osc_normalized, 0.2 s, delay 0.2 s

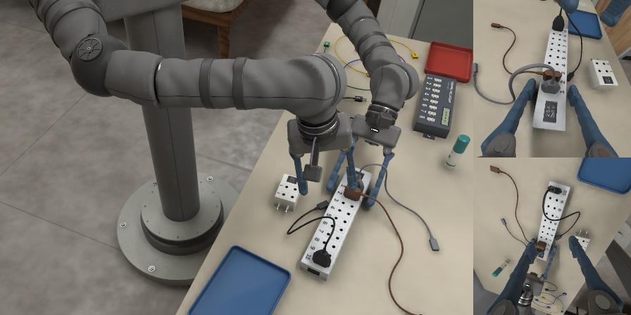R 646 71 134, 6 25 -97, -54 -80 -24, 74. L 628 173 22, 38 -63 -67, -86 -51 0, 72. Camera 1015 -341 762, -59 35 -73, 50 86 0

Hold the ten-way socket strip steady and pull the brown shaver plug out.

[-0.002, 0.077, -0.017, 0.044, 0.063, -0.176, -0.19, 0.000, 0.000, 0.000, 0.000, 0.000, 0.000, -0.17]
